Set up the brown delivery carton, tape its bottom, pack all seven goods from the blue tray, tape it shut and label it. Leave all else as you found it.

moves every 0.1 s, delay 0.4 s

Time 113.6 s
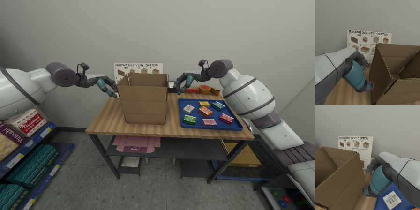C538 R531582398439579493488499599055t521520653i530596655m506596654e627596293 L434582388561579508512500401055t522480653i530404655m506404654e340550262

R493500494499501500500 L492500498 B505482507
R492500494500502500500 L492500499500501500500 B505481507
R492500494500502500500 L492500500499501500500e498496497 B504481507
R493501494 L493500500500502500500 B504482507
R493499493500501500500 L493498498500502500500 B504483507
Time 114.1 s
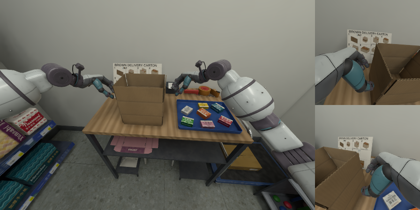C538 R528582395439579495490499600055t521520653i530596655m506596654e627597293 L431582387561579507510500401055t522480653i530404655m506404654e340551260

R492499494500502500500 L492499498 B504483506
R491501494 L491501500500501500500 B504482506
R493501494500501500500 L492501500500502500500 B504483506
R494500495500501500500 L493500500 B504483507
R493500495500501500500 L493500499 B504484507
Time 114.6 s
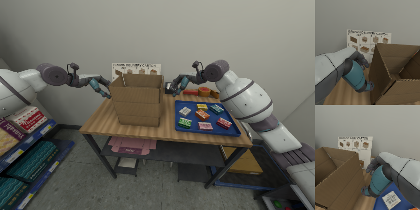C538 R523581391438579496493499600055t521520653i530596655m506596654e626598292 L426581386561579505507500400055t522480653i530404655m506404654e338549258

R492499494500501500500 L492501498500501500500 B504484506
R493500494500501500500 L493500499 B503484506
R493500495500501500500 L493500500500501500500 B503484506
R494500495500501500500 L494500500500501500500 B503485506
R494500495500501500500 L494500499500502500500 B504486505
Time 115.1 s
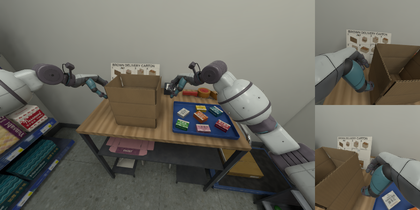C538 R520581389438579497495500600055t521520653i530596655m506596654e625599292 L422581386561579503505500400055t522480653i530404655m506404654e337550256

R494500496500502500500 L494500500 B504487505
R493501497 L494500500 B503487505
R494500497 L494500500500501500500 B503487505
R495500496500501500500 L495500499 B502488504
R496499496 L496499499500501500500 B502489504
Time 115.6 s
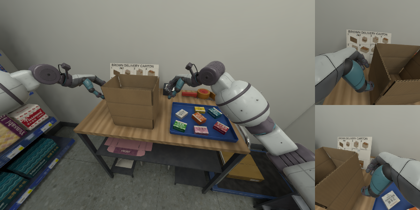C538 R516581386438579499497499600055t521520653i530596655m506596654e624600292 L419582385561579502503500400055t522480653i530404655m506404654e337550255

R495500496 L495501500 B502489504
R495500497 L494500500500501500500 B503490504
R496501497500501500500 L496501500 B503491504
R496501498 L497500500 B502491503
R496500497 L496500500 B502492503
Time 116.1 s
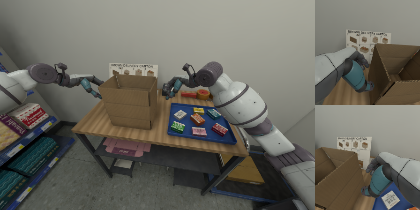C538 R513581384438579500499499600055t521520653i530596655m506596654e623601293 L416581385561579501501500400055t522480653i530404655m506404654e336550254

R497499497 L497499499500501500500 B501493503
R497500497500501500500 L497500499 B501494503
R496500499 L497501500 B501494502
R497500499 L497500500 B502495502
R499500500 B501496501
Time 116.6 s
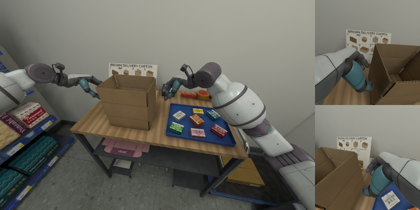C538 R511581383438579501500499600055t521520653i530596655m506596654e622601293 L414582385561579500500500400055t522480653i530404655m506404654e336550253

R499501499 L499500500 B501497501
L499500500 B500497501
hold
R499500500 L499500500
Re502496501
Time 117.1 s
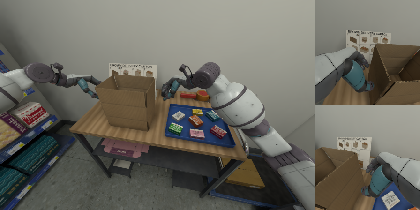C538 R510581382438579501501499600055t521520653i530596655m506596654e621601293 L413581385561579500499500400055t522480653i530404655m506404654e336550253

hold
hold
hold
hold
R500500500e506492500
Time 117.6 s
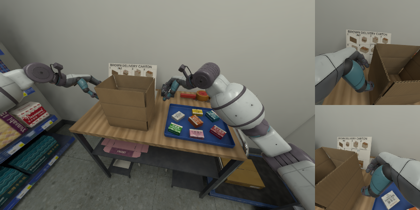C538 R510581382438579501501499600055t521520653i530596655m506596654e621601293 L413581385561579500499500400055t522480653i530404655m506404654e336550253

Re516480501
Re522470501
Re522467501
Re521466500
Re519467500
Re517468500
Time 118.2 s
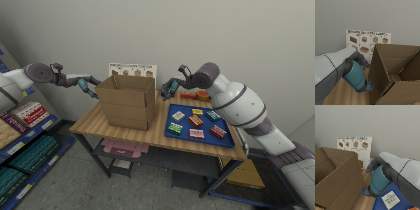C538 R510581382438579501501499600055t521520653i530596655m506596654e624597294 L413581385561579500499500400055t522480653i530404655m506404654e336550253

R500500500e515468500
Re514468500
Re512469500
Re511470500
Re509470500
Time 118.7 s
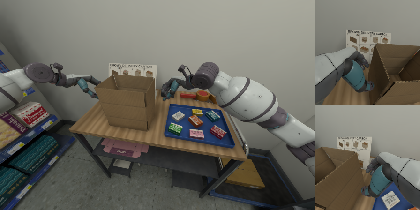C538 R510581382439579501501499600055t521520653i530596655m506596654e634581294 L413582385561579500499500400055t522480653i530404655m506404654e336550253

Re508471500
Re506475500
hold
R500500500
hold
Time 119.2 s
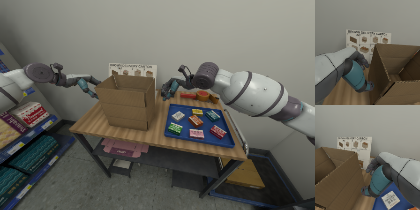C538 R510581382438579502501499600055t521520653i530596655m506596654e640565294 L413582385561579500499500400055t522480653i530404655m506404654e336550253

hold
R500499499500501500500 L500496501500501501500t500501500
R496492494499506501500t500496500i500504500m500504500 L497478506500504503500t500504500i500496500m500496500
R491485488499511501500 L496457512501509506500t500508500i500493500m500493500
R488480484500513501500 L497446515501511508500t500510500i500490500m500490500
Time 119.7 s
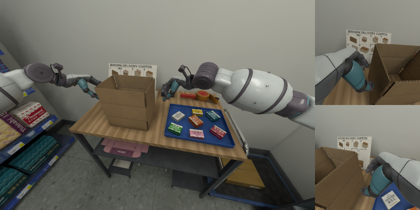C538 R510582382438579501501499600055t521520653i530596655m506596654e642559294 L413582385561579500499500400055t522480653i530404655m506404654e336550253

R488481484500514501500e491494511 L501449514500511509500t500511500i500489500m500489500e515481533
R489481485499514502500 L512460509500508510500t500511500i500489500m500489500
R489482486499514502500 L527470502501506510500t500511500i500489500m500489500
R492488490500509501500 L542484495502503511500t500511500i500490500m500490500
L552491490503501511500t500511500i500490500m500490500e510487517
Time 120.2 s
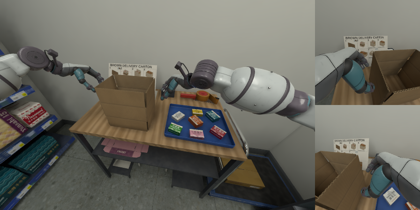C538 R507577378438578508513500599062t521517653i530599655m506600654e640559296 L411568389556583495489501401070t521487653i530397655m506397654e339547261

R500500499 L558496488503500511500t500510499i500491500m500490500e512486519
R501500500 L560497488502500511500t500507499i500497500m500492500e514486521
L556499489502500511500i500497499m500496500e517488524
L551504489502500511500e518489524
L543514491504500512500e517492522
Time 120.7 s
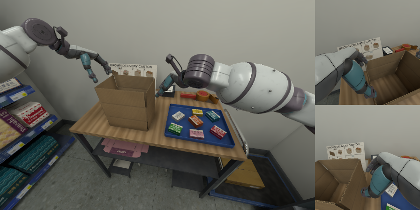C538 R503570373438576519531501595063t521517653i530599655m506600654e636557301 L425555389540591492480500402106t521505653i530378655m506379654e346539272

L533524493504500513500t500499500i500500501m500501500e515494518
L519523496503500509500t500502500i500498500m500497500e510500512
L509514498502501504500t500506497i500495497m500494498
L501513499t500509496i500488495m500490496
L500507501501500501500t500511494i500489494m500488493
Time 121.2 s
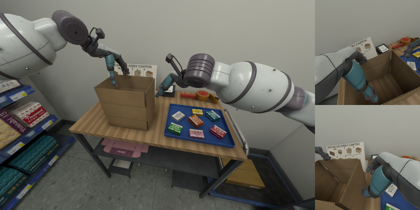C538 R503569373438576519531501595063t521517653i530599655m506600654e635557301 L451556384521598496481500402119t521512652i530372654m506372654e354533284

L500508501t500513492i500489493m500486491
L501509500t501516489i500492493m500486489
L501509501t500519487i500489491m500484487
L501509501t498519480i500489491m500483485
L500509500500500501500t501516481i500489490m500481483
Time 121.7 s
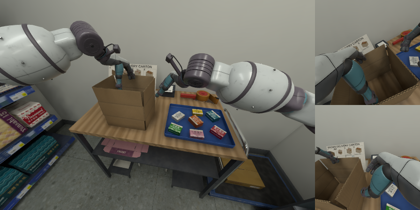C538 R503569373438576519531501595063t521517653i530599655m506600654e636557301 L456565383512599500480502402119t521519649i530361649m506363650e356534287

L500508500t502512484i500491491m500485486
L500508500t506512486i499492493m500489491
L500508501t507512485i499494495
L500509501t508513485m500493496
L500510501500500501500t509513485m500495498
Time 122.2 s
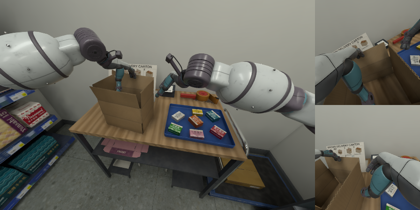C538 R503569373438576519531501595063t521517653i530599655m506600654e635557301 L457569383511599500481502402119t517538635i530348638m506344633e356536287

L500511501t510512485i499499499m500497501
L501513501t510511486m500499503
L501514501t510510486i500502502m500502505
L501513500499500501500t506504495i501503503m500508509e501501501
L500510500t502497504i501506506m500513511
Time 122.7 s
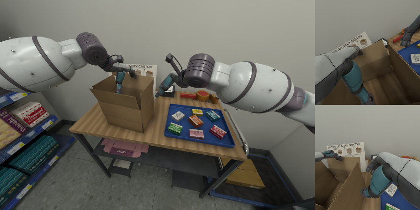C538 R503569373438576519531501595063t521517653i530599655m506600654e635557301 L457572383510599501480503402119t516541631i530339630m506332623e356538287

Lt501492509i500509508m500514512
Lt500488510i500510509m500513511
Lt499489508i500511510m500511510
Lt499492505i500510509m500511509
Lt500496503i500510508m500511508
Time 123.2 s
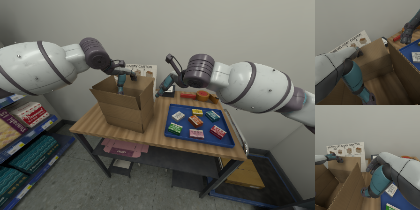C538 R503570373438576519531501595063t521517653i530599655m506600654e635557301 L457576384509600502480503402119t522542632i530342632m506339632e356539287

Lt500498501i500510506m500511507
Lt500498501m500506504
Lt500498501i500505502m500505502
Lt500495503
Lt500495503i501500500m500501500
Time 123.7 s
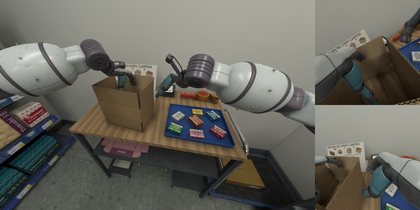C538 R503570373438576519531501595063t521517653i530599655m506600654e635557301 L457577384509600501480503402119t521525645i529359648m506359648e356539287

Lt500493502i500507503m500504501
Lt500484503i500514504m500508501
Lt500481503i500515504m500508501
Lt500505500i500493498m499496500
Lt500509500
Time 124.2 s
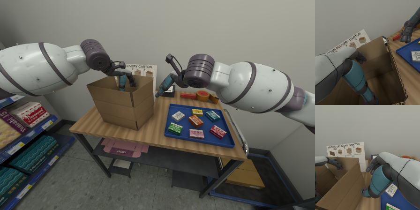C538 R503570373438576519531501595063t521517653i530599655m506600654e635557301 L457577384509600501480502402119t521521648i529367652m506367653e356539287

Lt500510499i500490497
L500498500i500506501m500501501
L499485500499500497500t500498501i500511502m500505501
L498470500498500495500t500494502m500509501
L496462501497500494500t500491502i500506500m500510500
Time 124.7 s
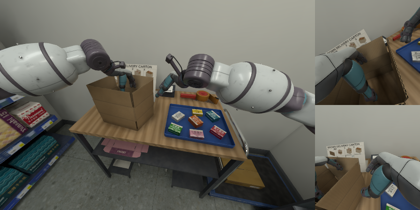C538 R503570373438576519531501595063t521517653i530599655m506600654e635557301 L457577384509600501480502402119t521514651i530370653m506369654e356539287

L493463501497500494500t500489501i500507500m500510500e498488497
L482465503497500493500t500491500i500509500m500510500e493490491
L469467506497500491500t500491500i500510500m500511500e488495485
L457478508498500490500t500491500i500510500m500511500e483501478
L451490509498500489500t500490500i500510500m500511500
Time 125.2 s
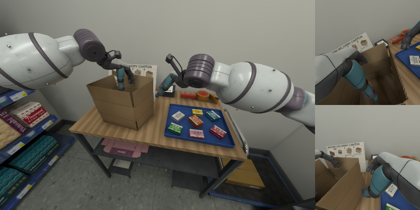C538 R503570373438576519531501595063t521517653i530599655m506600654e635557301 L456568384514599498480501402111t521510653i530380654m506377655e356537287

L447496511498500489500t500489500i500510500m500510500
L447502511497500489500t500489500i500505500m500506500
L449502512497500489500t500489500i500505500m500505500
L451504511497500489500t500501500i500501500m500501500e490509484
L456511509498499488500t500497500i500503500m500502500
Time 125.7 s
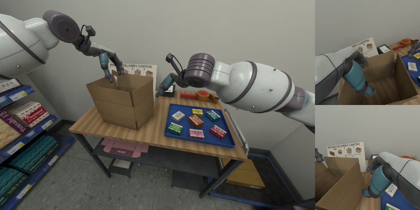C538 R503569373438576519531501595063t521517653i530599655m506600654e635557301 L441553386529596494480500402079t521494653i530396654m506394655e350535279

L465521507498498487500t500501500i500498500m500499500
L477536505497497485500
L488544504496496485500
L495534502497497490500
hold
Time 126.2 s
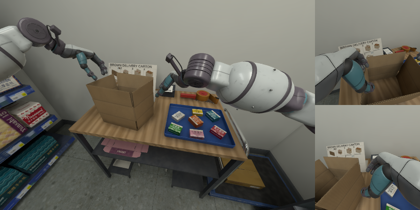C538 R503569373438576519531501595063t521517653i530599655m506600654e635557301 L417555391547588490480500402062t521484653i530403654m506401655e344541270

Lt498499500
hold
hold
hold
hold
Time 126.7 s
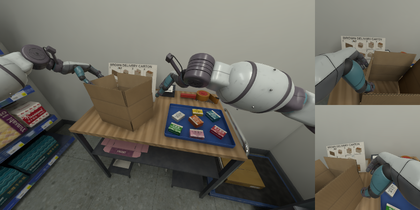C538 R503569373438576519531501595063t521517653i530599655m506600654e636557301 L410569392563577489485499401063t522484653i529400654m506400655e342550265

R499501501 L500501501
hold
Lt501500500
hold
hold
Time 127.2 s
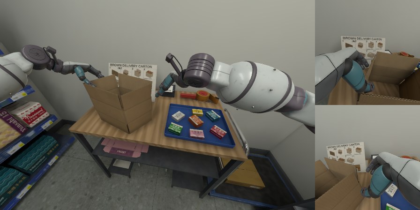C538 R503569373438576519531501595063t521517653i530599655m506600654e635557301 L411569392563577489485499401063t521483653i529401654m506400655e342550265

R500485500t500497500i500503500m500503500e499490502 L500486500t500504500i500497500m500497500e500492501
R500470500t500493500i500506500m500506500e497482505 L500471500t500509500i500493500m500493500
R500460500t500491500i500509500m500509500e496478506 L500460500t500510500i500490500m500490500
R500464500t501500500i500501500m499500500 L499465499t500500499i501500500m500499500
R497470504500497499500t500499500i500501500m500501500 L496471498500498501500t500499500i501500500m500499500
R494481507499494497500t500497500i500503500m500503500 L492482496500496502500t500503500i500497500m500497500
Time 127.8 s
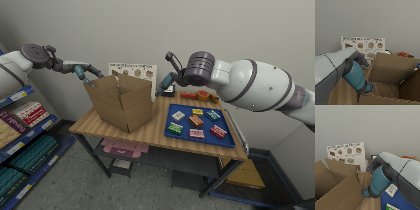C538 R503566373438576519531501595066t521515653i530601655m506602654e635556301 L411566393563577489485499401067t522485653i530399654m506399655e342550265

R492490508500491496500t500492500i500508500m500508500 L489489495501494503500t500508500i499492500m500492500
R492494508500489496500t500490500i500510500m500510500 L487494494501493504500t500510500i500490500m500490500
R492497508500487496500t500489500i500510500m500510500 L486498493500492505500t500511500i500490500m500490500
R492498509500487496500t500489500i500510500m500511500 L486498492500491505500t500511500i500491500m500490500
R492499510500487495500t500490499m500511500 L486500492500491505500t500510500i500490500m500490500
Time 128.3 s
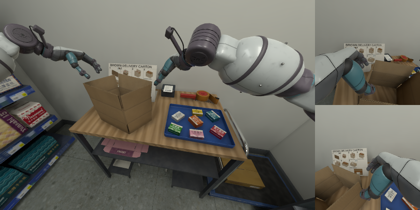C538 R501552375439578515526501597080t521508653i530608655m506608654e632548305 L408552392562578492488499401081t522492653i530392655m506391655e342544266

R491500510500487495500t501490499i500510499m500511500e492494507 L485500492500492505500t500510498i500492499m500489499
R490500510500487496500t501490497i500511497m500510498 L485500493500492505500t500510496i500490496m500489497
R490501509500488496500t500490495i500512495m500510496 L485501493500492505500t500512495i500490495m500489496
R492509508500490496500t500490494i500511494m500510494 L488509494500493504500t500513494i500485492m500490494
R494520506500492497500t500489494i500510493m500511493 L491520495500495503500t502511493i500490493m500490493
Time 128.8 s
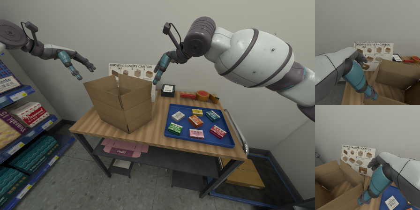C538 R497551379444583502504500600113t521491653i530624655m506626655e629546308 L401551389556583501503499400115t522509653i530373655m505374655e338541259

R497538504t499488493i500511492m500511492 L495537497500497502500t499510494i500487491m500489492e495505487
R498550502t501488492i500511491m500511491e505523495 L498550499t497510494i500486490m500489492e497508489
R500557500500500500500t499490490i500511491m500511491e507525492 L500557500t499510491i500487490m500489491e497512491
R500557500t500494492i500508493e506525492 L500558500i500492493e498514493
R500558499e505528492 L501558500i500496496e499513494
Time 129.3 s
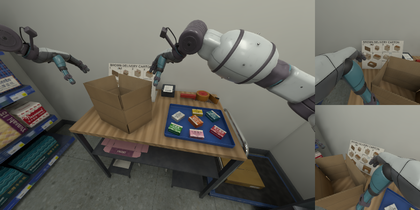C538 R493556382451587492485500599119t522474646i530642646m506643647e624546312 L394556386550586507515500401119t523527644i530361648m505357646e335541252

R500558499t500499499m500501499e504528492 L500558500t500501498
R500557500t500499500e503527492 L500557500
R500554500e502526492 L500554500
R500535500e501516495 L500535500
hold
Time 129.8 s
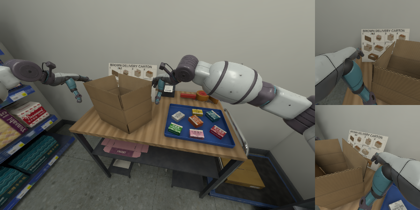C538 R493585382451587492485500599119t522461634i530655635m506655637e626558309 L395585386549587507515500401119t522539635i530345636m505344636e334546248

R500500499 L500500499
hold
hold
hold
R489508501t500499499i500501499m500501499 L511508501t500501499i500499499m501499499
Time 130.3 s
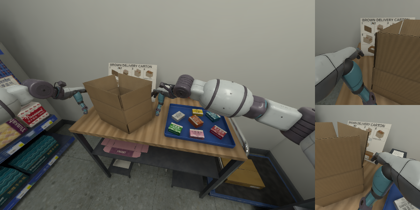C538 R493602382451587492485500599119t521460634i530655635m505656636e627568305 L394602386549587507515500401119t521540634i530345635m505344636e334551247

R479515501t500495496i500504496m500505495 L522514500t500505496i500495495m501496495
R471519501500499500500t500495496i500504496 L529519500500500500500
R473517503 L527517500m500497497
R477511503500498500500 L524511498500498500500
R483505503500497500500e487501508 L519505496500497500500
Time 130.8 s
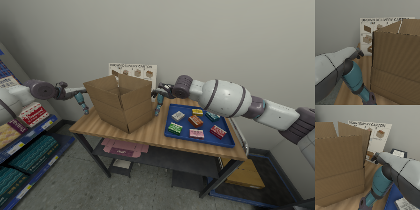C538 R492603382451587492485500599119t521460634i530656635m505656636e626568306 L395603386549587508515500401119t521540634i530345635m505344636e334551248

R490500505501495500500e492496506 L516500494500495500500
R496500507501494500500 L515500493500493501500
R499501507501493499500 L514500493500492501500
R500500507500492499500 L513500494499492502500
R500500506500491499500 L512500494499492502500
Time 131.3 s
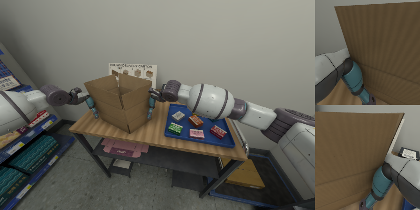C538 R480610383451587490482501598119t521455630i530659631m505660631e617573312 L408610385549587508518500402119t521544630i530340630m506340631e336554251

R501500506501491498500 L512500494499491502500
R501500506501491498500 L512501493499491502500
R501500506501491499500 L513501493499491502500e502499506
R502500507500491499500 L513501493499491502500t501500499
R502500507500491498500 L513500493499491502500
